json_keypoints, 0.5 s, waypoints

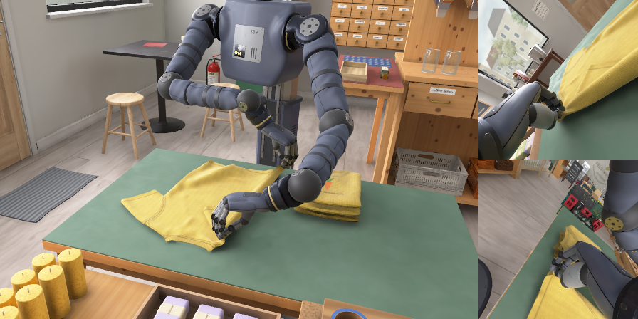R 253 263 56, -4 8 -100, -37 93 9, 0, tips 15 51 120, 27 51 124, 3 56 126, -13 49 122, -27 52 109. L 635 344 33, 34 -25 -91, -34 87 -37, 0, tips 12 -48 121, 22 -53 125, 3 -57 126, -13 -50 122, -27 -51 109. Base. Camera 1229 832 583, -72 -55 -43, -62 78 3
{"right": {"points": [257.6, 253.9, 175.1, 256.7, 254.2, 54.7, 249.3, 272.7, 56.4], "thumb": [14.6, 51.0, 119.9], "index": [26.7, 50.9, 124.0], "middle": [2.9, 56.3, 125.5], "ring": [-12.7, 49.5, 122.1], "little": [-27.3, 51.5, 109.4]}, "left": {"points": [594.1, 374.5, 141.6, 631.6, 352.8, 29.2, 638.3, 335.5, 36.6], "thumb": [12.1, -47.8, 120.9], "index": [22.2, -53.2, 124.7], "middle": [3.0, -57.1, 126.0], "ring": [-12.7, -50.0, 121.6], "little": [-27.1, -51.2, 108.9]}, "base": [0.0, 0.0, 0.000]}

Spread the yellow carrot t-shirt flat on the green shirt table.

{"right": {"points": [252.3, 265.2, 158.2, 252.2, 265.8, 37.8, 244.9, 284.3, 39.5], "thumb": [19.5, 72.7, 106.9], "index": [20.2, 38.3, 117.9], "middle": [4.5, 45.4, 120.8], "ring": [-12.7, 50.0, 122.0], "little": [-27.2, 51.5, 109.4]}, "left": {"points": [592.0, 383.4, 134.4, 628.9, 360.5, 22.1, 635.7, 343.3, 29.6], "thumb": [19.3, -72.4, 106.7], "index": [19.4, -36.6, 116.8], "middle": [4.5, -45.8, 120.4], "ring": [-12.7, -50.6, 121.6], "little": [-27.0, -51.2, 108.9]}}
